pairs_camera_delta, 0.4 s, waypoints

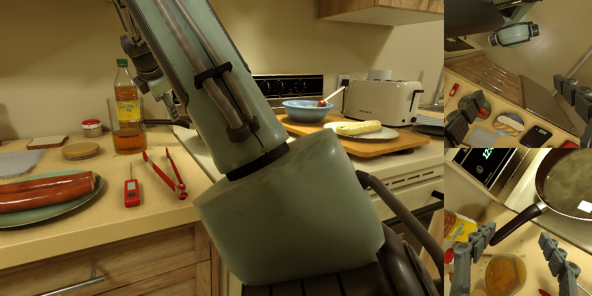R -170 -125 731, 1 40 92, 62 72 -32, 80. L -244 -101 -37, 0 94 33, -38 31 -87, 116. Camera 253, 0 -94 -33

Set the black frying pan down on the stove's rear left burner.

R: position x=+0 y=-49 z=-44 rotation rx=-9.3 ry=+2.3 rz=+4.7 | L: position x=+0 y=+0 z=+0
